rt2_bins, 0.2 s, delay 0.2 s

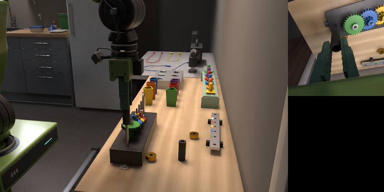R 545 -56 157, 1 0 -100, 0 100 0, 19. Base. Camera 718 -699 426, -18 93 -33, 98 19 0

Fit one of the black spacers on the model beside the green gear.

0 128 128 107 128 128 128 255 128 128 128
